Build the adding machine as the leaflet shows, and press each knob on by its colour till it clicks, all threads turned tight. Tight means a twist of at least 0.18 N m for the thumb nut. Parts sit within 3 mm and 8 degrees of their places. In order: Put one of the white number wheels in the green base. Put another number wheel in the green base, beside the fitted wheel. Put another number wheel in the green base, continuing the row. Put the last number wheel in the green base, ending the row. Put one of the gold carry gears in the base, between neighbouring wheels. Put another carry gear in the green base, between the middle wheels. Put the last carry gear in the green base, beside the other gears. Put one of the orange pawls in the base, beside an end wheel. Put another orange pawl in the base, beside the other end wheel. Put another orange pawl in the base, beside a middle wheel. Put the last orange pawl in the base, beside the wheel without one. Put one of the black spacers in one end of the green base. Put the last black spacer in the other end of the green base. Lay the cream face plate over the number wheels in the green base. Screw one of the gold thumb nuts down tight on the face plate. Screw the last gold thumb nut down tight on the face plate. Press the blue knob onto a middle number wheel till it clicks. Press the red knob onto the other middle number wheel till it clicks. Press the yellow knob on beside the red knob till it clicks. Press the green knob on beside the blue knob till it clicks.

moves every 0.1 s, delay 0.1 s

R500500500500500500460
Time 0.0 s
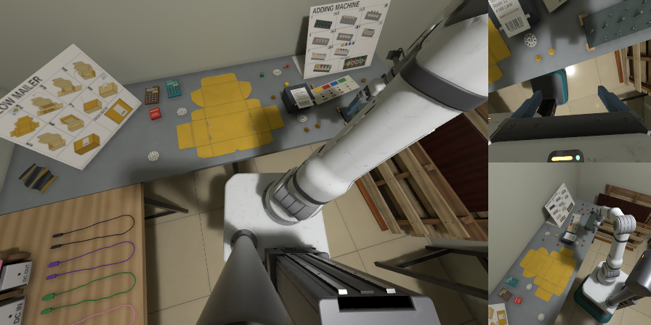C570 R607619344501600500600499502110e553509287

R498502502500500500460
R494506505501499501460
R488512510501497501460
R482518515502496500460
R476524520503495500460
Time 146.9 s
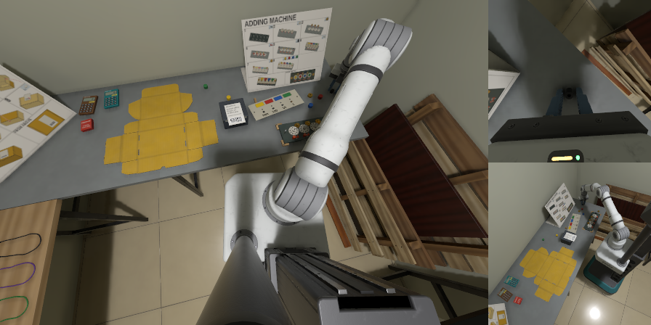C570 R618670419500600500585500448026e579565348

hold
R500499500500500500475
hold
hold
hold
hold
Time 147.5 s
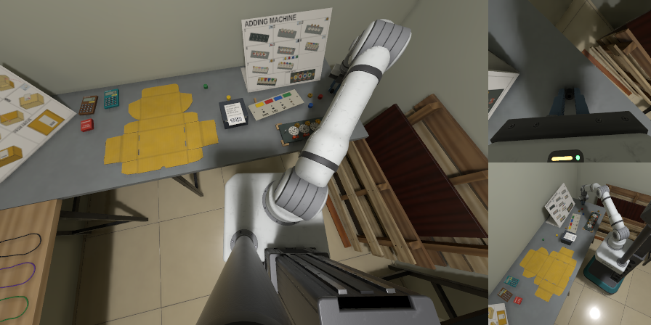C570 R618670419500600500585500448016e579565348

hold
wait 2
R500494499
R499486499
R498474498
R494465495500499500500
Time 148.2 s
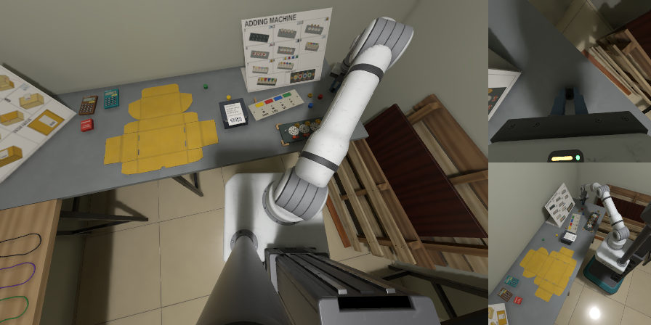C570 R618668419500600500585500448015e578564348

R484465485500497500500
R473471475500496500500
R466481469500495500500
R462490466499494500500
R462496464499494501500
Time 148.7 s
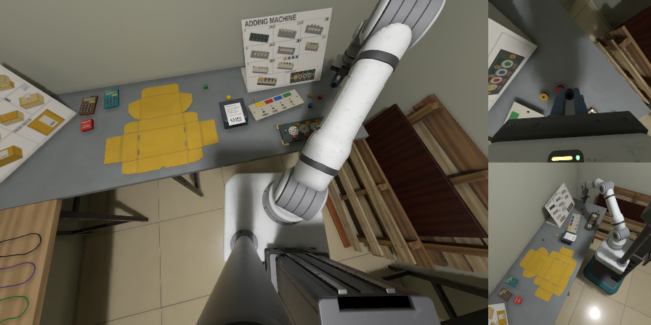C570 R608652410501600501588500453015e571544339

R461498464499494501500
R461500464500494500500
R461500465500494500500
R462500464499493501500
R462500464499493501500
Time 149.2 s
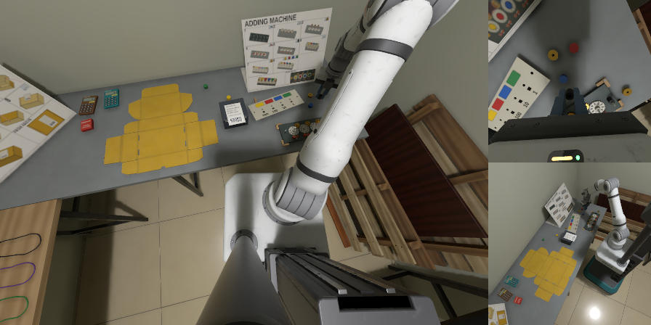C570 R586651390501600501593499464015e559529327

R462500465500494500500
R461499465500494500500
R462500464499494500500
R463501465499494501500
R464502467500494501500
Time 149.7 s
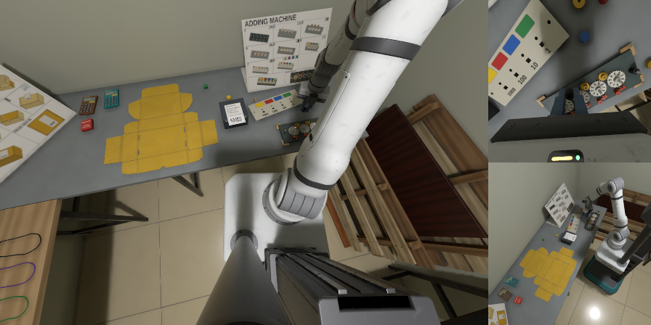C570 R565651371501600500597499475015e549519316

R467503469500495500500
R473506475500496500500
R480509482500496501500
R489510490
R495508495
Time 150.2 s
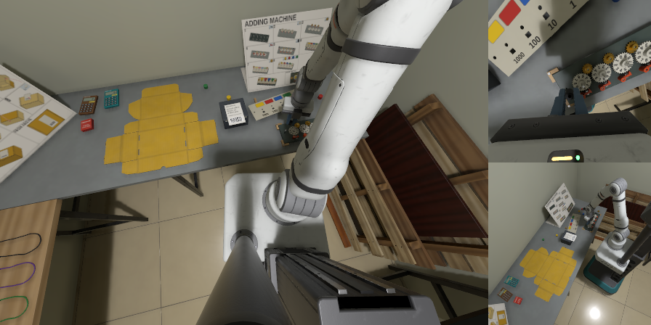C570 R549654356500600500599500484015e541515309

R498505499
hold
hold
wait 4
R499501497
R498502495
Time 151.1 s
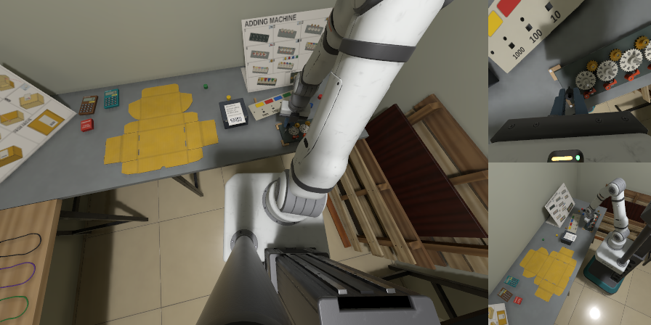C570 R548656355500600500599500485015e541516311

R498502495
R498503496
R499504498
R500504499
R500504500
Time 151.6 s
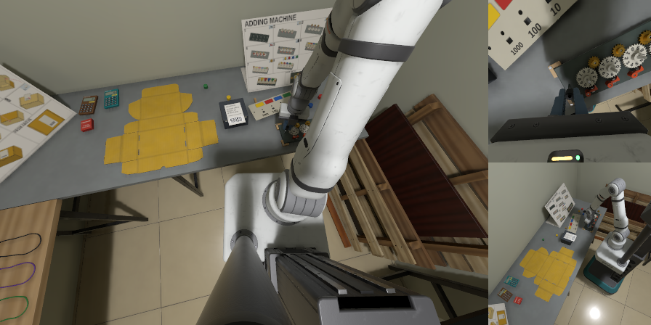C570 R547658353500600500599500485015e541516311

R500504500
hold
hold
hold
R500504500
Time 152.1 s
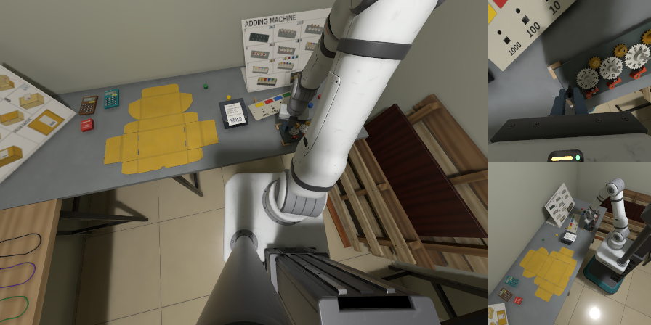C570 R547660353500600500599500485015e541517313

R500509500
R500513500
R501514500
R501511499500500499500
R501507500500500499510
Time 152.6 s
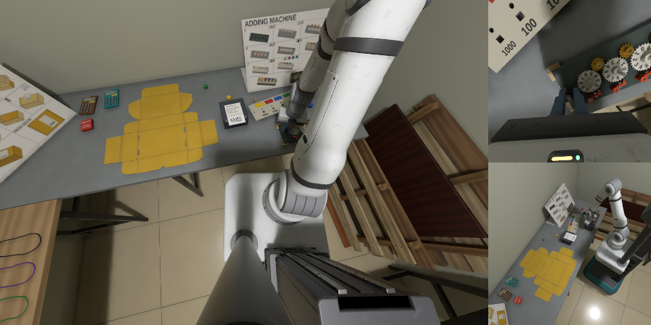C570 R547665353500600500599500485015e542519318

R501504500500500500509
hold
hold
hold
hold
R500494499
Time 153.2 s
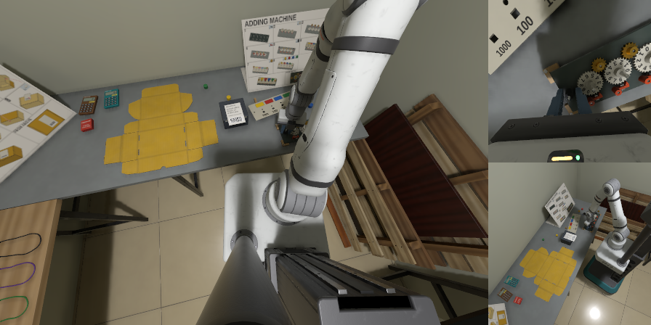C570 R547667353500600500599500485024e542520320

R500487500
R500475501500501500500
R499466505500503500500
R497464517500511500500
R495468531499520500540
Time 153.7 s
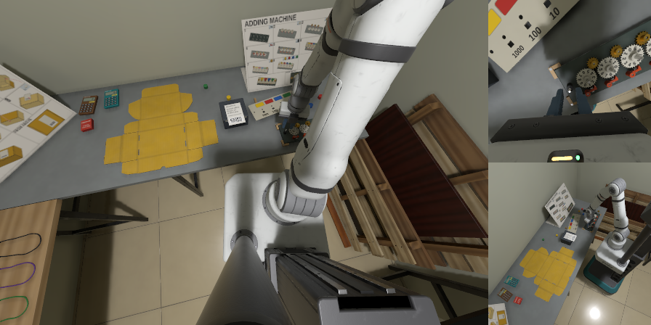C570 R547653357500600501597500477024e540514308

R493478542499528500540
R492488548500532500540
R492497550500533500540
R492502550500533500540
R492506547500532500540
